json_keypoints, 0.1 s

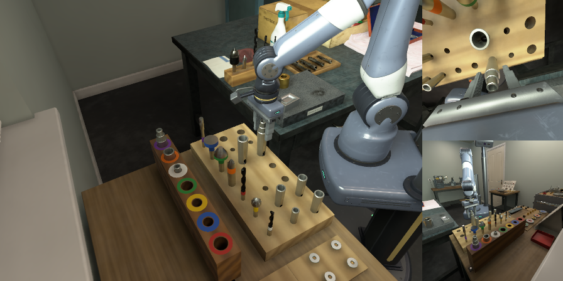R 370 39 924, 0 0 -100, 59 -81 0, 47. Base. Camera 387 722 1506, 15 -73 -67, -99 -15 -6
{"arm": {"points": [369.1, 38.3, 1043.7, 350.0, 65.6, 923.7, 389.2, 11.5, 923.7]}, "base": [0.0, 0.0, 0.000]}

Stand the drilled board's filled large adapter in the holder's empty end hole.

{"arm": {"points": [369.4, 38.9, 1040.9, 350.6, 66.3, 920.8, 389.8, 12.1, 920.9]}, "base": [0.1, 0.2, 0.000]}
